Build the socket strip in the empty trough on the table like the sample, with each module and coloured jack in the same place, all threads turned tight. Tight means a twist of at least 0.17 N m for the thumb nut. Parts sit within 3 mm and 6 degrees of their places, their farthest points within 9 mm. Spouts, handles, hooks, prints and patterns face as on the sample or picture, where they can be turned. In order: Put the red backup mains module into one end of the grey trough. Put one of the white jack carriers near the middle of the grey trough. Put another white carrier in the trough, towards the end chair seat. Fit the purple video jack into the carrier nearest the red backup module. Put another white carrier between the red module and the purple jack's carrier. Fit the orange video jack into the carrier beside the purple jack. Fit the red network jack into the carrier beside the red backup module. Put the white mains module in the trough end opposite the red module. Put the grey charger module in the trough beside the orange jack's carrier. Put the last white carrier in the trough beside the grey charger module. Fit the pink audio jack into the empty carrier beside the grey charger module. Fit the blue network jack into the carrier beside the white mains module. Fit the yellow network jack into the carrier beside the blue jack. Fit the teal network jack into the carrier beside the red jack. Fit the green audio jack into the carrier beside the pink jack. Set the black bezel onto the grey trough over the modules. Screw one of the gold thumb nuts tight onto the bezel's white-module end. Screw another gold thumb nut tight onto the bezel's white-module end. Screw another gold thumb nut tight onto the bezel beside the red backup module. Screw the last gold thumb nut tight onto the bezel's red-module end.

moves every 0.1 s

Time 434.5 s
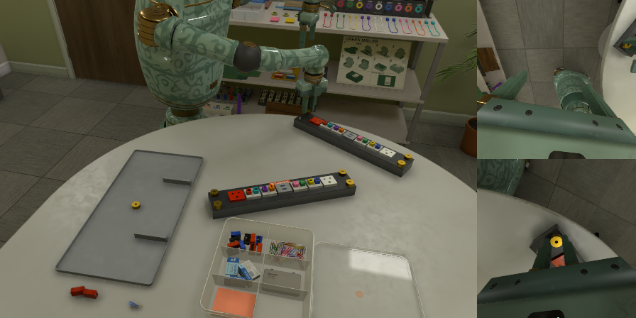C537 R567679564500600500592500539022e505611529 L570635628500600500454500411110e554591698

R500500500500500500500
R500500499
hold
hold
hold
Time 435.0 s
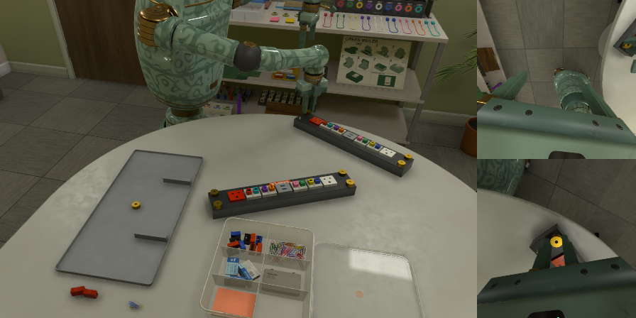C537 R567679564500600500592500539022e505611529 L570635628500600500454500411110e554592698

hold
R500500498
R501499497
R501499495
R501501495
R500500500500500500500
hold
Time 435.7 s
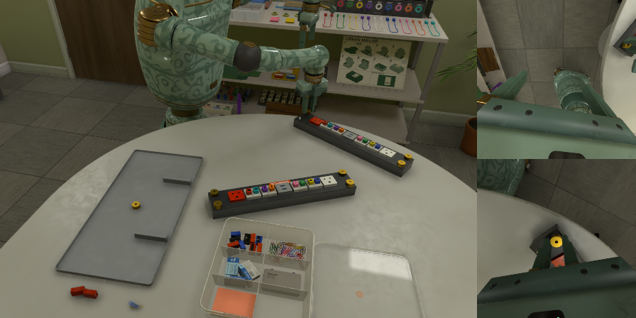C537 R567679564499600501592500539022e505611529 L570635628500600500454500411110e554592698

hold
hold
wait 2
R500500499500514500500
R500500499500530500500
R500500499499543500500
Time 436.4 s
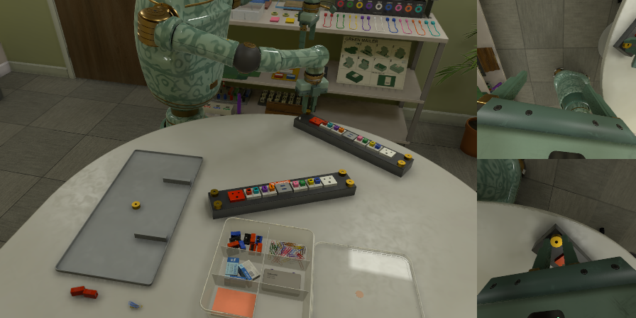C537 R567679564499600501598500519022e505612529 L570635628500600500454500411110e554592698

R500500499499551500500
R500500499499555500500
R500500500499557501500
R500500500500557501500e498510502
R500499500500557500500
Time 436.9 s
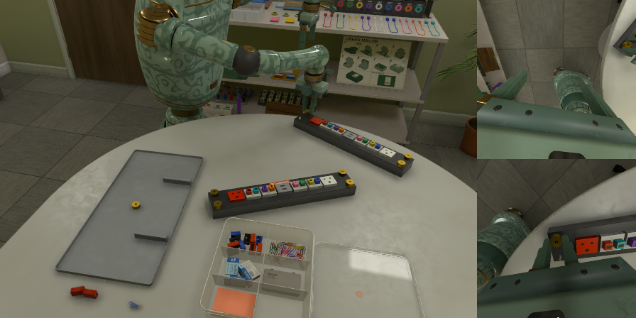C537 R567679564499600501569501427022e504615530 L570635628500600500454500411110e554592698

R500499499500556500500
R500500499499556500500
R500500499499557501500e500502502
R500500499499557501500e501498501
R500500499499556500500
